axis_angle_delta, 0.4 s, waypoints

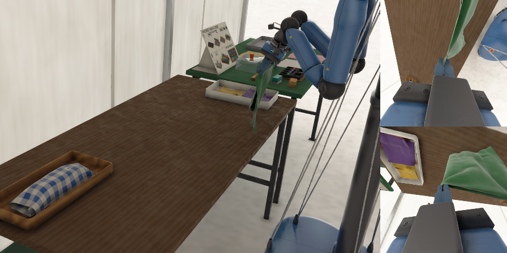R 402 -166 1105, 41 2 -91, -33 94 -13, 2. L 396 53 1104, 41 1 -91, -91 -3 -41, 5. Base. Camera -31 1911 1632, 34 -85 -40, -92 -39 7

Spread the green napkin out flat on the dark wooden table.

right position: 0.0 -0.2 -0.2; rotation: -0.89 0.25 0.37 1.1; gripper: 0.0
left position: 0.1 0.0 0.0; rotation: -0.47 -0.60 -0.64 0.1; gripper: 0.0
base: 0.0 0.0 0.0
